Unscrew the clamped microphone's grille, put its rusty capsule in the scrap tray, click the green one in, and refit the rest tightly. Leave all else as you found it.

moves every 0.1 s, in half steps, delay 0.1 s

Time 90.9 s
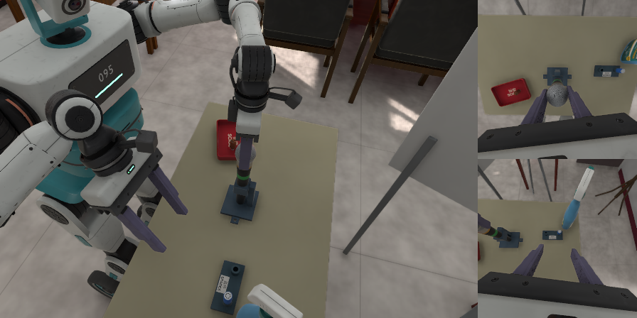C550 R474637320542589483464500407071e398606280 L510650375500600500491500400049e500589450

L501500501500500500490
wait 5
L501500501500546500500
L501500501500592500500
L501500501500606500500
L501500501500604500500
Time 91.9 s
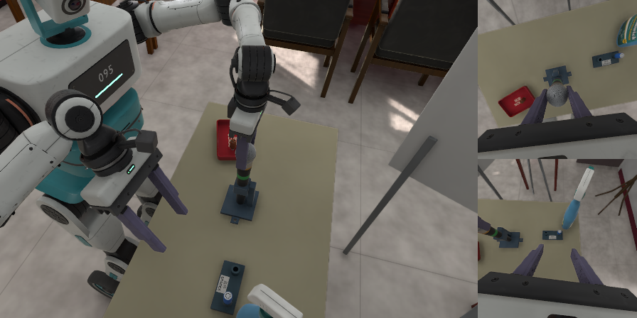C550 R474637320542589483464500407071e398606280 L510650375500600500459500409049e501591450

L501500501500586500500
L500500500500566500500
L500500500500556500500
L500500500500552500500
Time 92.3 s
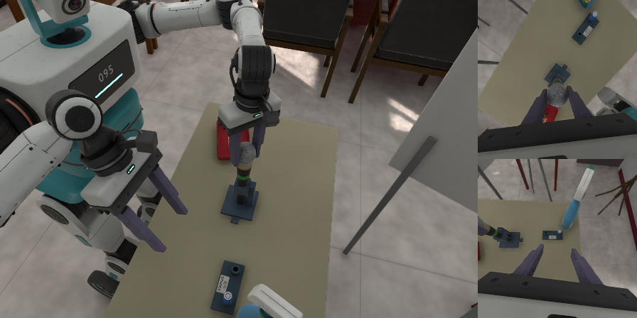C550 R474637320542589483464500407071e398606280 L510650375500600500412500453049e501593449

L500500500500540500500
L500500500500492500500
hold
hold
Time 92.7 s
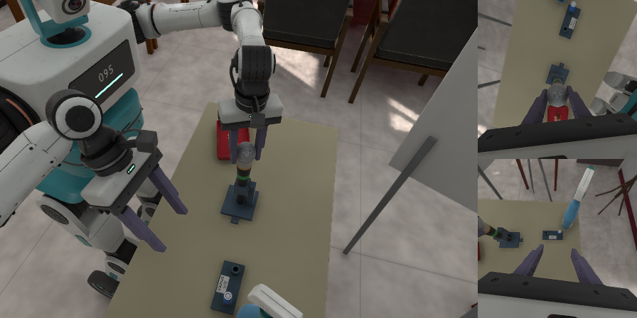C550 R474637320542589483464500407071e398606280 L510650375500600500404500472049e502594449

hold
hold
L500500500500516500500
L500500500500530500500
L500500500500524500500
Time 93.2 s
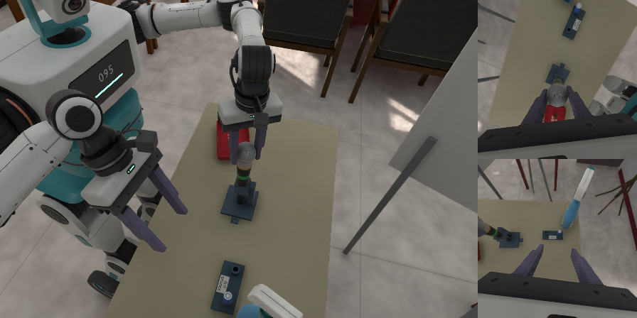C550 R474637320542589483464500407071e398606280 L510650375500600500404500472049e502594449

hold
hold
L500500500500514500500
L500500500500524500500
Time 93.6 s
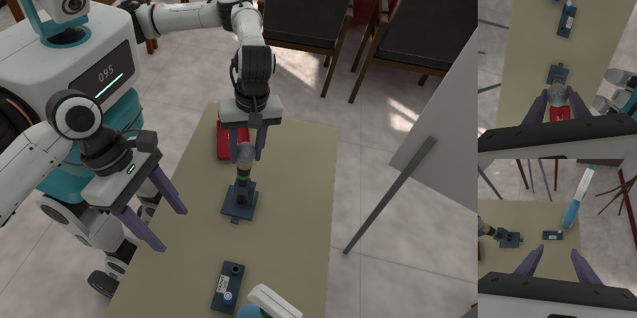C550 R474637320542589483464500407071e398606280 L510650375500600500401500483049e502594449

L500500500500518500500
L500500500500508500500
hold
hold
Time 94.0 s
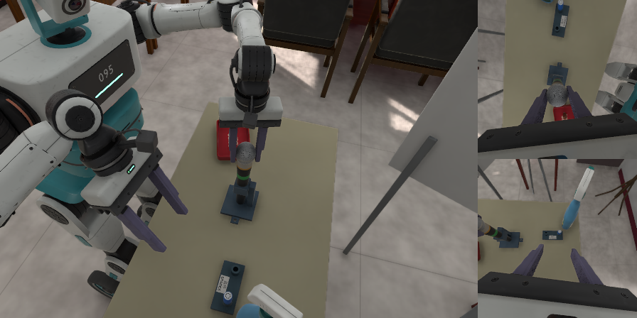C550 R474637320542589483464500407071e398606280 L510650375500600500400500493049e502595449

L500500500500502500512
hold
hold
hold
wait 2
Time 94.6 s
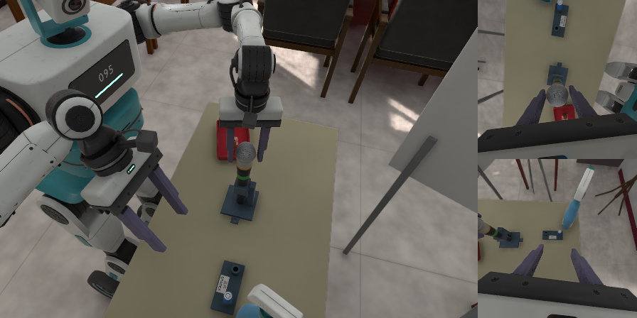C550 R474637320542589483464500407071e398606280 L510650375500600500400500493061e502595449

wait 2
L500500500500500500460
L500500500500500500460
L500500500500500500460
hold
L500500500500500500460
L500500500500500500490
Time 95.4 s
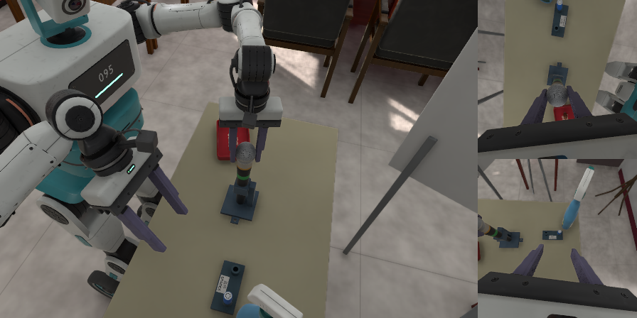C550 R474637320542589483464500407071e398606280 L510650375500600500400500494049e502595449

L500500500500512500490
L500500500500534500490
L500500500500552500500
L500500500500558500500
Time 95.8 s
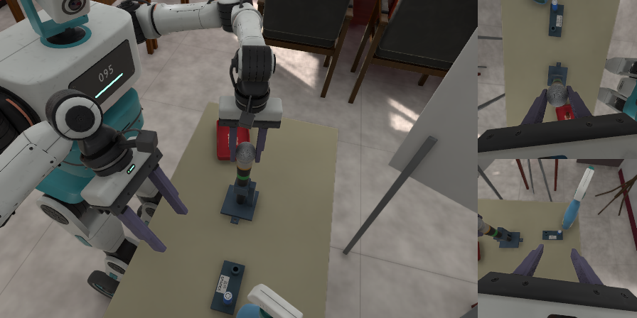C550 R474637320542589483464500407071e398606280 L510650375500600500400500505049e502595449

L499500499500546500500
L500500500500524500500
hold
hold
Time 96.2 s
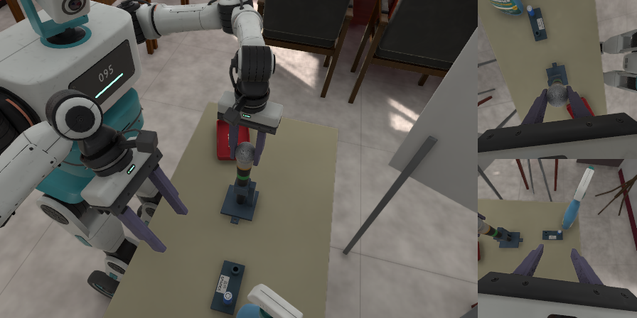C550 R474637320542589483464500407071e398606280 L510650375500600500406500533048e502596449

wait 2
L500500500500502500540
L500500500500502500540
L500500500500502500540
L500500500500502500540
L500500500500502500522
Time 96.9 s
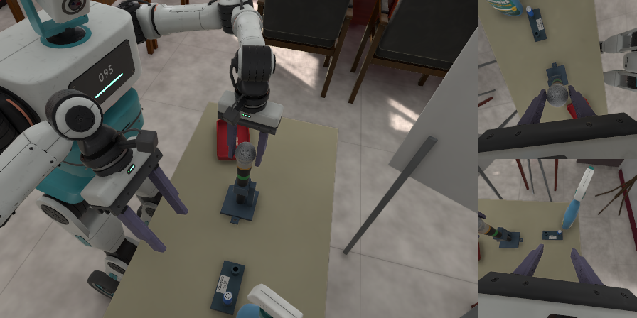C550 R474637320542589483464500407071e398606280 L510650375500600500406500534068e502596449

hold
L500492500
L499478501
L499458501
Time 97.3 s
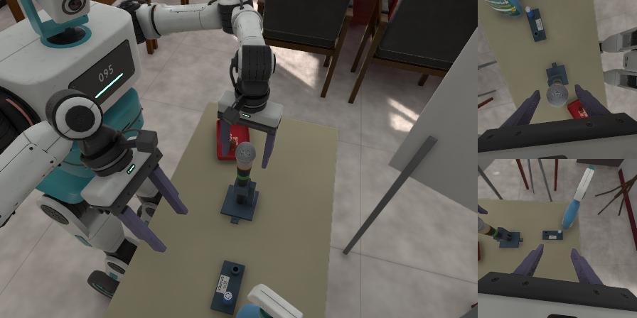C550 R474637320542589483464500407071e398606280 L510650375500600500406500535090e502596449

L499438501
L493426507496494496500
L482426519488486490500
L475434529482480487500
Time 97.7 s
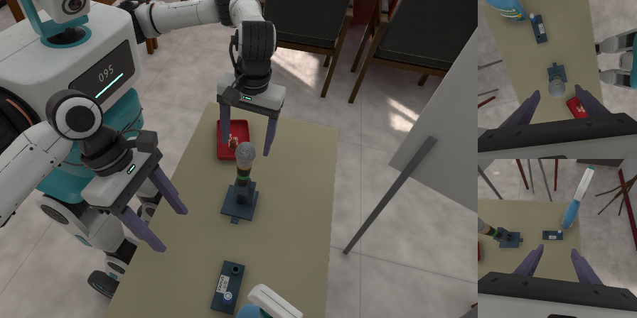C550 R475637320542589483464500407071e398606280 L509637376501600499406502533090e500590449

L472448534481478488500
L470462533481478488500
L472472532479478487500
L472484532479478489500
